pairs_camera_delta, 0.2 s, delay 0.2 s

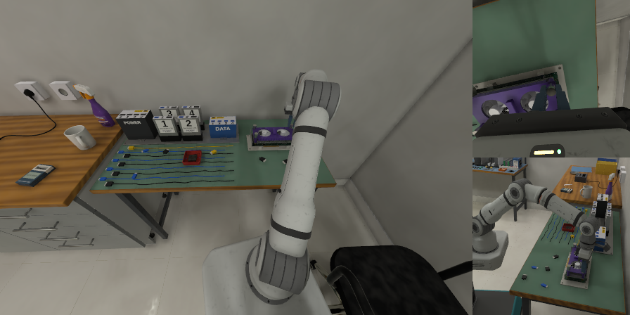R 302 -180 858, 0 69 72, 99 7 -7, 17. Camera 590, 0 -69 -72

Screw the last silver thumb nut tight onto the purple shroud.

position x=+0 y=+0 z=+0 rotation rx=+0.0 ry=-1.5 rz=-1.6 grip=+15
